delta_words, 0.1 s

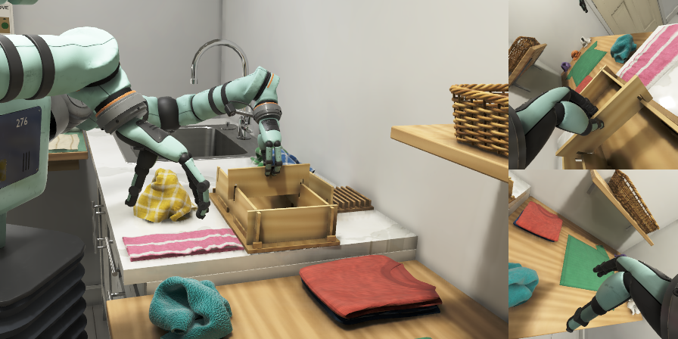R -107 241 681, 0 100 0, 97 0 -23, 81, tips 13 -10 103, 18 89 104, 3 90 105. L 44 330 1173, 2 100 -2, -30 3 95, 0, tips 12 -33 104, 18 -45 105, 3 -46 105. Base. Camera 443, 1 27 96, 100 -3 0

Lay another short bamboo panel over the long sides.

R right 0 tipaway 0 L down 5 away 1 tipaway 0t505467481i498521488m501512493 B500500500
